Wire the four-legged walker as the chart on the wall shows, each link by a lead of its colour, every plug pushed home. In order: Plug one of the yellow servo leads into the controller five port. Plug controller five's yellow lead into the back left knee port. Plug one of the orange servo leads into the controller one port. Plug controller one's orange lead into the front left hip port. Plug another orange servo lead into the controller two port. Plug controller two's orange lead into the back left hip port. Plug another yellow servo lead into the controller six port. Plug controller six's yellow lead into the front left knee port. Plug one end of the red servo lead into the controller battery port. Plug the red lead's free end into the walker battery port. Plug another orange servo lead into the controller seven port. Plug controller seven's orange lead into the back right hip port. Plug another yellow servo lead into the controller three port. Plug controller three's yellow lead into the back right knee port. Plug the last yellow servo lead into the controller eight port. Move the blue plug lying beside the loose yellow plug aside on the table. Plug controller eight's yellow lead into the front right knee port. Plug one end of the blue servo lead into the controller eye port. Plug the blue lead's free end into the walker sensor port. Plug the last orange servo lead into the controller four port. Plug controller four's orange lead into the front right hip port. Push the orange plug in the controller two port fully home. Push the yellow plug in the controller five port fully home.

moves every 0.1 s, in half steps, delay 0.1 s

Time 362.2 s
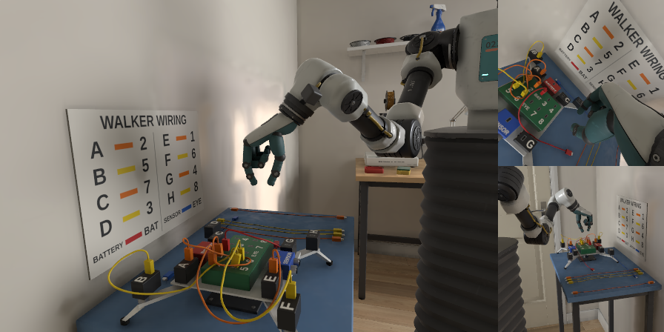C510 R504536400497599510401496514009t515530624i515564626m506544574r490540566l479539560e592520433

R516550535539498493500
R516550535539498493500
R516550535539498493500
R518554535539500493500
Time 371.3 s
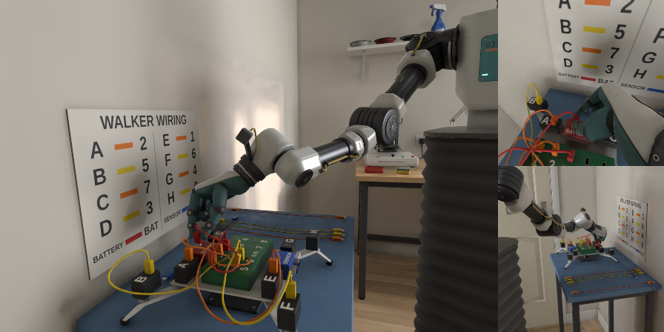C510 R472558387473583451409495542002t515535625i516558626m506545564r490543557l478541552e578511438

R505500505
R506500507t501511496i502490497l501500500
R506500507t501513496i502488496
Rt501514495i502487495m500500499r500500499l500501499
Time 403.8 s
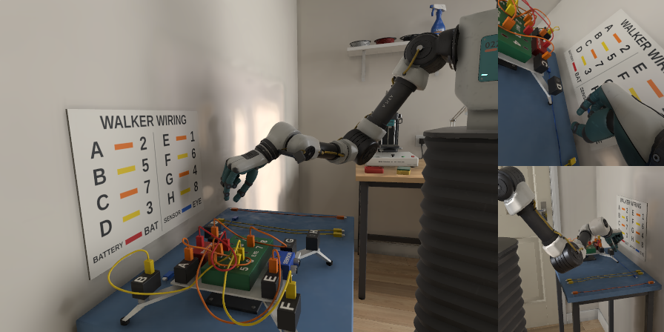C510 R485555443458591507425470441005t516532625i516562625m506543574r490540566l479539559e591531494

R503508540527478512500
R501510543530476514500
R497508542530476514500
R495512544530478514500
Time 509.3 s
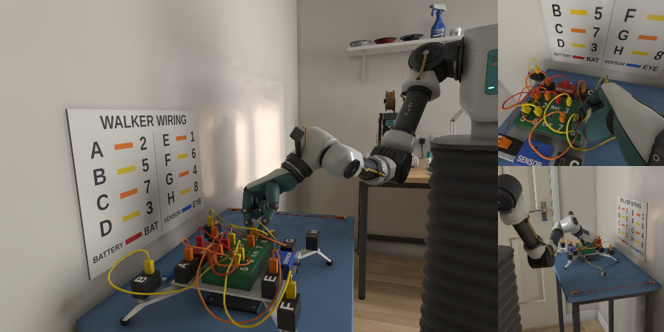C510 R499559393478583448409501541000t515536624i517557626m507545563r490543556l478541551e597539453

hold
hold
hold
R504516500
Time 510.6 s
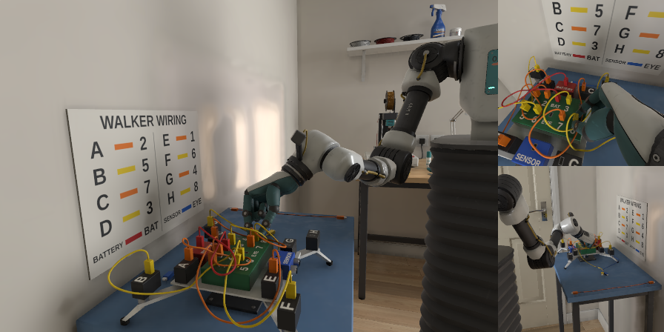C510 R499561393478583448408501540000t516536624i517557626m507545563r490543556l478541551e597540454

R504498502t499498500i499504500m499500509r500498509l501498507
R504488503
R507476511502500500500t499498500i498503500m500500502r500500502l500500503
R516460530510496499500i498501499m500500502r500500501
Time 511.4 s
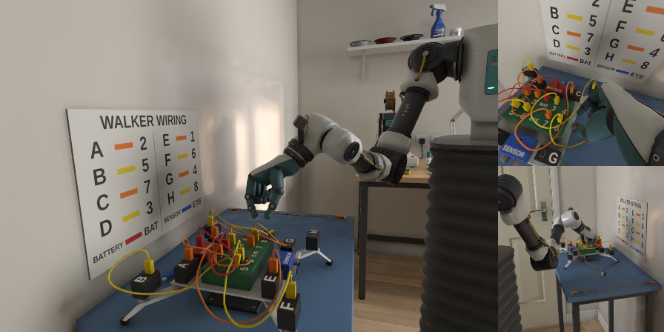C510 R504553406484590459406499535005t515533624i515561625m506544574r490540566l479539559e596541462

R527502573533486492500i500499500
R525508572533488492500
R523512570535490490500
R519516570535490490500
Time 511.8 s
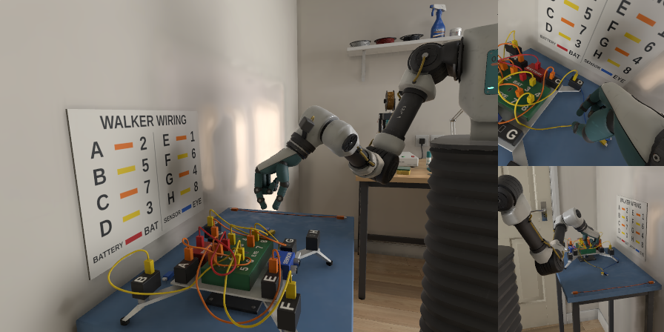C510 R510555421492598480404498526004t515533624i516560625m506544574r490540566l479539559e595542471

R513518573535490490500
R505522578535492490500
R495526579533492492500
R487540576531492492500
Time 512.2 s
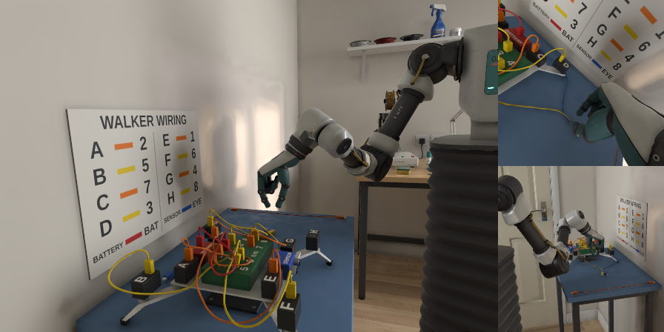C510 R512559437500600504402499520004t515533624i516560625m506544574r490540566l479539559e594541480

R482548567527494493500
R485544544520496496500
R492530519
R500516504
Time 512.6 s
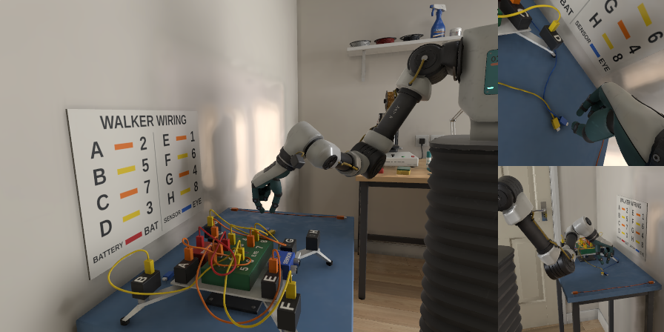C510 R509568449504598519401501516004t515533624i516560625m506544574r490540566l479539559e593540484

hold
R502498500
hold
hold
hold
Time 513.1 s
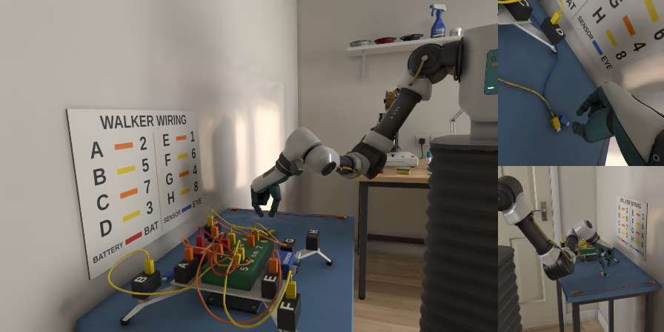C510 R508570450503598520401500516004t515533624i516560625m506544574r490540566l479539559e594541484

R504514503
R505534507
R507542507
R502536504
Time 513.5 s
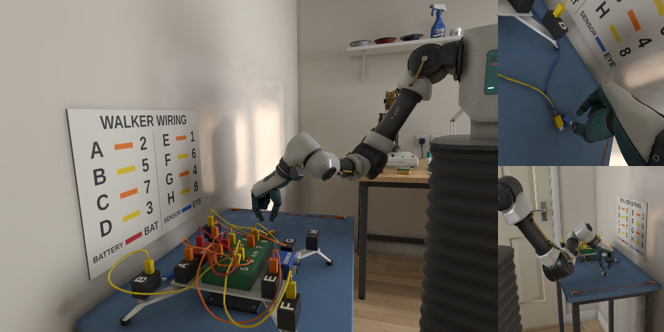C510 R508575451503598520401500516004t515533624i516560625m506544574r490540566l479539559e595541485

R502526500
R502518500
hold
R504502500
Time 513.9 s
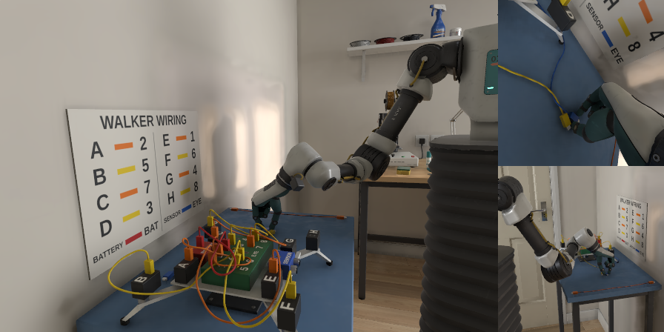C510 R509580451503598520401500516004t515533624i516560625m506544574r490540566l479539559e596542484

hold
hold
hold
hold
Rt500505500i501495500
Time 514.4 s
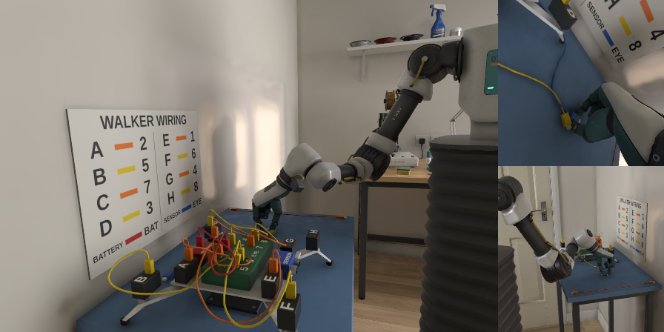C510 R509581451503598520401500516004t515533624i516560625m506544574r490540566l479539559e597543484

hold
Rt500501499i500499499
Rt501506498i501494498m500500499r500500499l500500499
Rt501511496i501490496m500500497r500500497l500500497
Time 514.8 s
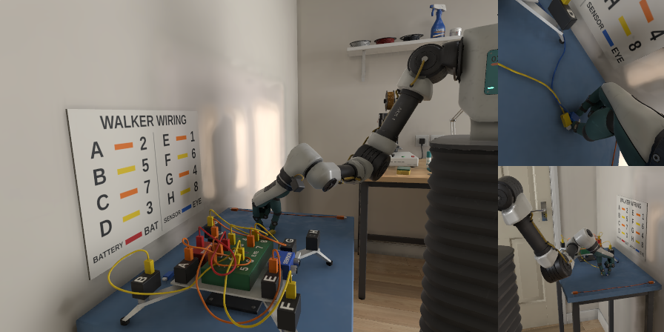C510 R509581451503598520401500516002t515534624i516559625m506544574r490540566l479539559e597543484

Rt501513496i502488496l501500497
Rm500500497r500500497
Rt501513496i502488496m500500497r500500497l501501498
Rm500500497l500500498
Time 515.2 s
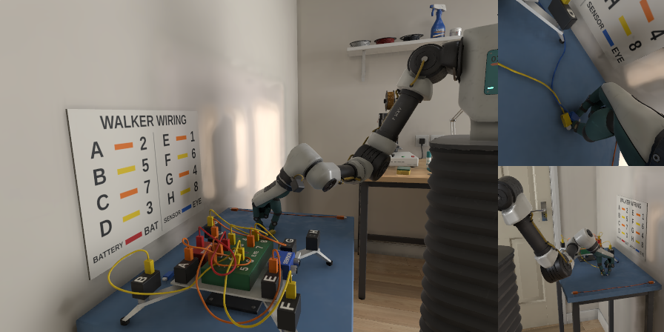C510 R509581451503598520401500516001t515535624i516558625m506544570r490540562l479539556e597543484

Rm500500497r500500497l500500498
Rm500500497l500500498
R502494500t502513496m500500497r500501497l500501498
R502486500
R502476498m500500497l500501498
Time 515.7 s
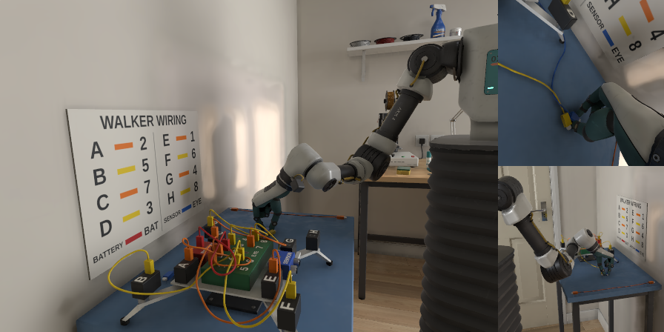C510 R509581451503598520401500516001t515535624i516558625m506544566r491540559l479540553e597543484

R507468493500498500500r499501499
R514466484500494500500
R527472473502490500500
R536482463502486500500m500501499r500501499l500501500
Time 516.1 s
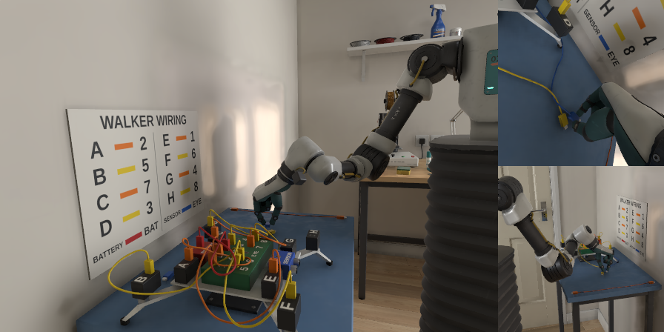C510 R510576450503598520401500514001t515535624i516558625m506544564r490542557l479541551e596542485

R543498457500484500500
R545512454500482500500
R541520455500482500500
R534524462500484500500
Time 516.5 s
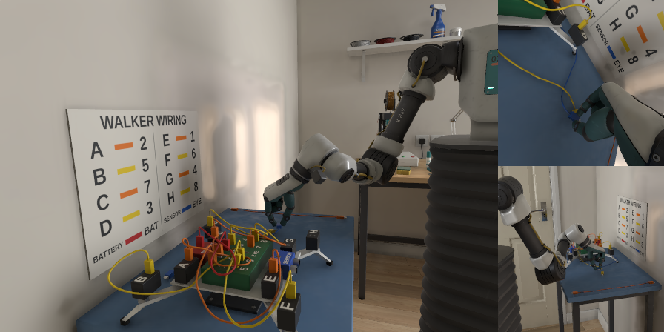C510 R517575442501598521400500503001t515535624i516558625m506545563r490542556l478542551e603546480

R523522475
R515518488
R505508495
R504502498498498500500
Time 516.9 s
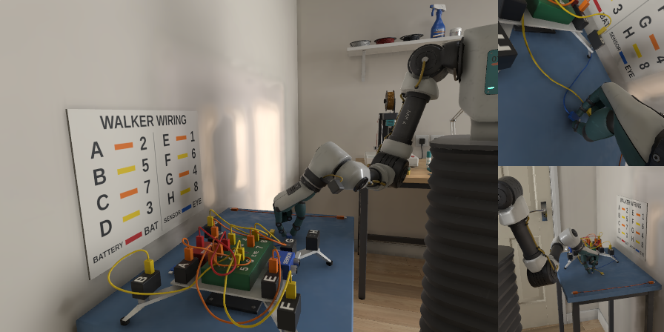C510 R522580436499598521400500496001t515535624i516558625m506545563r490542556l478542551e609548476

hold
R502496500500500500500
hold
hold
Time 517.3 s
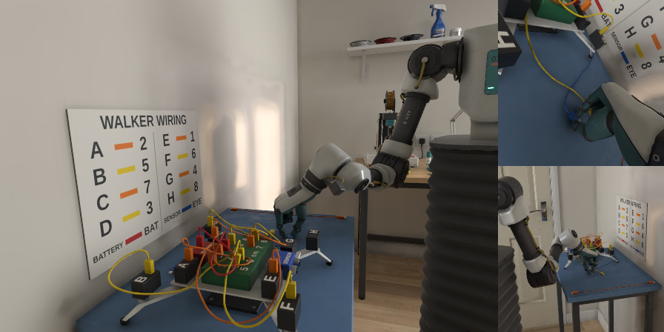C510 R522580436499598521400500496001t515535624i516558625m506545563r490542556l478542551e609548477

R502498500t501506498i501494498
Rt501500500i500499500
Rt500498500i500502500
Rt500496500i500504500
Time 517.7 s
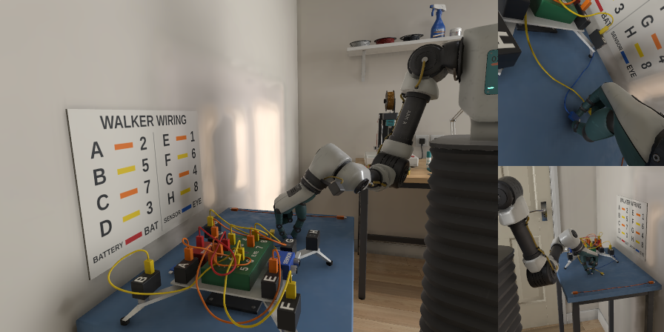C510 R522581436499598521400500496003t515534624i516559626m506545563r490542556l478542551e609548477

Ri500504500
Rt500497500m500500501r500500501l500500501
Ri499502500m500498504r500500503l501498503
Rm500497505r500499503l500499503
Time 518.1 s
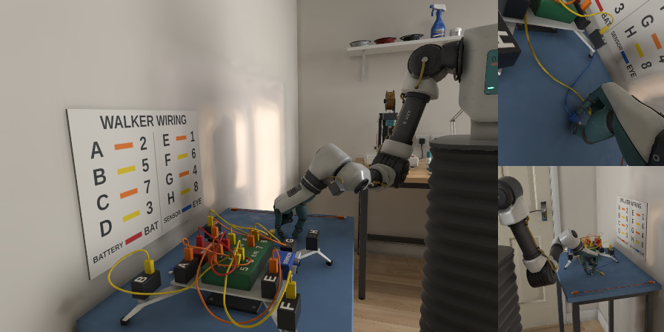C510 R522581436499598521400500496009t515530624i516563626m506545563r490542557l478542552e609548477

Rm500499505r500498506l500498505
Rl500499503
R502490500m500500502r500499505l500500503
R502480500m500500502r500500502l501500502
